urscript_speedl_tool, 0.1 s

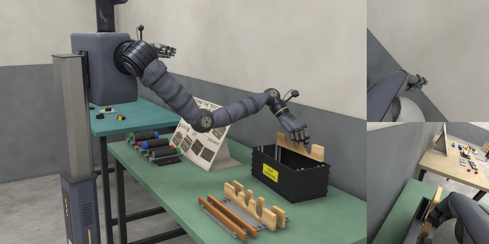R 468 450 1335, 33 94 6, 36 -7 -93, 10, tips 15 29 124, 15 63 125, 7 45 63, -10 43 56, -22 41 51. L -64 127 1958, 96 24 -17, -18 1 -98, 96, tips 15 12 123, 21 -106 124, 4 -106 125, -13 -107 122, -28 -104 102. Base. Camera 637, 0 26 97, 100 1 0

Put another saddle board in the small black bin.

speedl(in_tool([-0.005, -0.025, 0.014, 0.00, 0.00, 0.00]), a=5) # right
rq_move(255) # right
set_thumb([0.000, 0.000, 0.000]) # right
set_index([0.000, 0.000, 0.000]) # right
set_middle([0.000, 0.000, 0.000]) # right
set_ring([0.000, 0.000, 0.000]) # right
set_little([0.000, 0.000, 0.000]) # right
speedl(in_tool([0.000, 0.000, 0.000, 0.00, 0.00, 0.00]), a=5) # left
rq_move(0) # left
set_thumb([0.000, 0.000, 0.000]) # left
set_index([0.000, 0.000, 0.000]) # left
set_middle([0.000, 0.000, 0.000]) # left
set_ring([0.000, 0.000, 0.000]) # left
set_little([0.000, 0.000, 0.000]) # left
set_base([0.000, 0.000, 0.00])
